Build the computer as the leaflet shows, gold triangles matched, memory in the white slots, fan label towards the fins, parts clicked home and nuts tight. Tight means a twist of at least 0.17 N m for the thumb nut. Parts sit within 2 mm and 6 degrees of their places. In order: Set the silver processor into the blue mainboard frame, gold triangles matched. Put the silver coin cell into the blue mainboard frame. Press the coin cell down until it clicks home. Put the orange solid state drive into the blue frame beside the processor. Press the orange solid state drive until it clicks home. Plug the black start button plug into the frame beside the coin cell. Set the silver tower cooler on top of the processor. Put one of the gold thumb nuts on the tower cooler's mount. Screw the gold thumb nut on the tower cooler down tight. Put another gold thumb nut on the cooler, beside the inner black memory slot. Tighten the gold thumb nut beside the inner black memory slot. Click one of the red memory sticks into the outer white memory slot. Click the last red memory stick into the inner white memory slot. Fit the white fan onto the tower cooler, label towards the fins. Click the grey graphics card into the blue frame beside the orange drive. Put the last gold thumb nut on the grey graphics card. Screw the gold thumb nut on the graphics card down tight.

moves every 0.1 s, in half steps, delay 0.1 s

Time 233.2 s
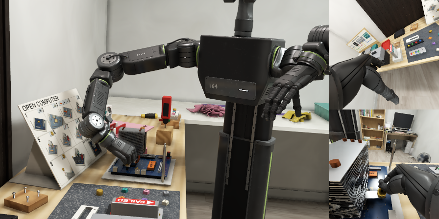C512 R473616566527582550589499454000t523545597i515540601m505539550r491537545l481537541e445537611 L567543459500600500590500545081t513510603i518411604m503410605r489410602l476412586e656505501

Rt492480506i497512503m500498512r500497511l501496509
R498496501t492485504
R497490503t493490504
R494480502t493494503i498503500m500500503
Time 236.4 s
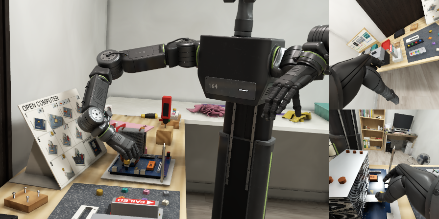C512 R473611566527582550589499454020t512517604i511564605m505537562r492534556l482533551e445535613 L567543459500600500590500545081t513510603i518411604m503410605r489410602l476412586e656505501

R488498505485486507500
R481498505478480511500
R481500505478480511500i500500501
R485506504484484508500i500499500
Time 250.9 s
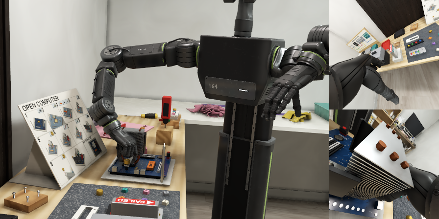C512 R469615566500600499594500465020t517517605i517562605m506537554r492535549l482533544e446531633 L567543459500600500590500545081t513510603i518411604m503410605r489410602l476412586e656505501

hold
Rt499506499i499496499m500501502
Rt499500500i500498500
Rt500499500i500499500
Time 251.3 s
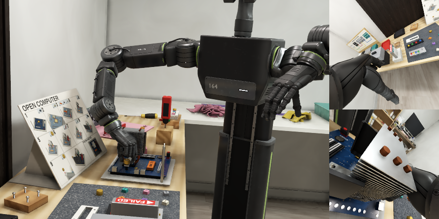C512 R469615567500600499594500465013t513522604i513559605m505536562r492534556l482533550e446531634 L567543460500600500590500545081t513510603i518411604m503410605r489410602l476412586e656505501

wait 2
Rt500505500i500496500
hold
Rt500505500i500496500
Rt500505500i500495500
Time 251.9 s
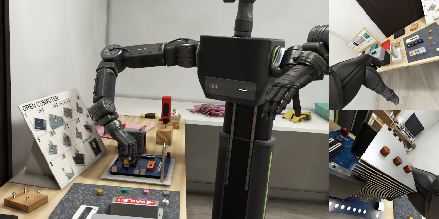C512 R469615567500600499594500465011t513523605i513557605m505537562r492534556l482533550e446531634 L567543459500600500590500545081t513510603i518411604m503410605r489410602l476412586e656505501

Rt501509498i501491498
Rt503527488i504474488m500500498r500500498l501500498
Rt506540476i508462476m500500497
Rt507542472i508460472r500500497
Rt507540475i507462475m500500497l500500498
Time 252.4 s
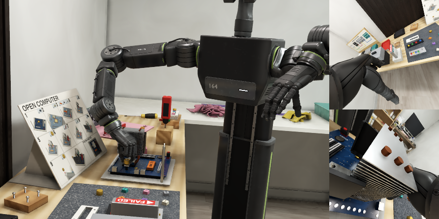C512 R469615567500600499594500465006t512527604i515554605m505537560r492534554l482533548e446531634 L567543459500600500590500545081t513510603i518411604m503410605r489410602l476412586e656505501

Rt506533482i505467482r500500498
Rt506527487i505471486m500500497r500500498l500500498
Rt507531484i506467483r500500498l501501498
Rt505526488i504474488m500500497r500500498
Rt506528487i505472487r500500498l500501498
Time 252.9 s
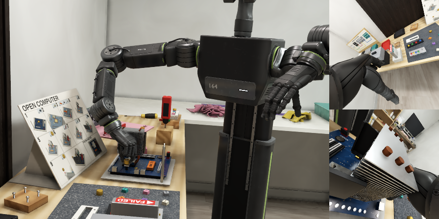C512 R469615567500600499594499465006t512527604i513554605m505537556r492533551l482534545e446531634 L567543459500600500590500545081t513510603i518411604m503410605r489410602l476412586e656505501

Rt506533483i506468483m500500498r500500498
Rt507537479i507464479m500501498r500501498l500500498
Rt508540474i509461474l500501499
Rt508542472i510460472
Rt509544467i511457467r500501499
Rt508544468
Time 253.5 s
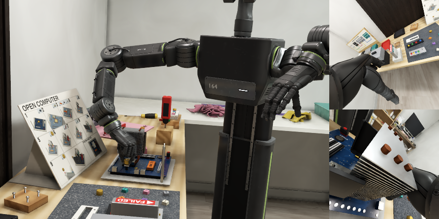C512 R469615566500600499594500465006t513528604i513554605m505538553r492534548l482535543e446531634 L567543459500600500590500545081t513510603i518411604m503410605r489410602l476412586e656505501

R503498500
R504496499t508542469r499501499
R503496497
R505496496
hold
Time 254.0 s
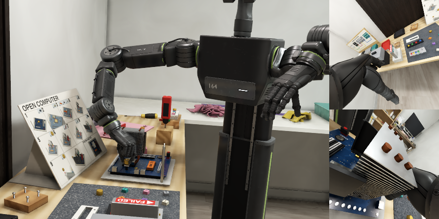C512 R468616566500600499594499465005t513529603i513555604m505538553r491536547l482535543e446531634 L566543460500600500590500545081t513510603i518411604m503410605r489410602l476412586e656505501

R503496497
hold
R504496499
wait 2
Rt510541471i510456469
hold
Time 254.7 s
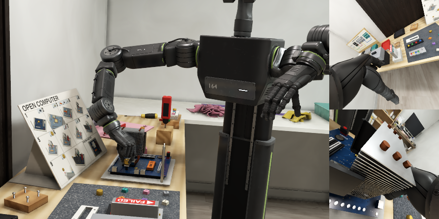C512 R468616566500600499594499465004t514530603i513555604m505538553r491536547l482535543e446531633 L566543460500600500590500545081t513510603i518411604m503410605r489410602l476412586e656505501

Rt511541471
hold
hold
Rt507540470
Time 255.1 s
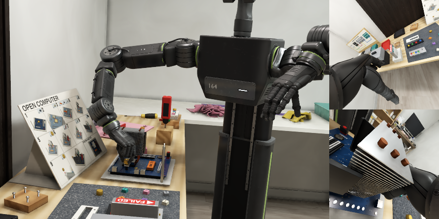C512 R468616565500600499594500465004t519530603i513555604m505538553r491536547l482535543e446531633 L566543459500600500590500545081t513510603i518411604m503410605r489410602l476412586e656505501

hold
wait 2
Rt504509495i504479491
Rt504482500i499507499
Rt505484499i498510498
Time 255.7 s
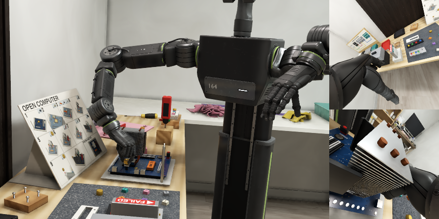C512 R468615565500600499594499465005t519529603i514554604m505538553r491536547l482535543e446531633 L566543459500600500590500545081t513510603i518411604m503410605r489410602l476412586e656505501

Rt506489498i497510498
Rt499492500i498511500
Rt495498502i502503502
Rt494501503i504500503
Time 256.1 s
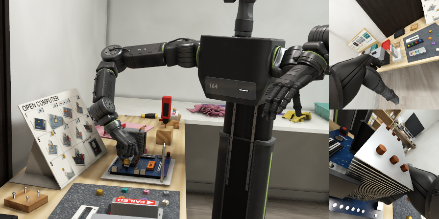C512 R469615566500600499594500465025t525514602i512564602m505538553r491536547l482535543e446531633 L567543460500600500590500545081t513510603i518411604m503410605r489410602l476412586e656505501

Rt495504502
Ri503497501
hold
hold
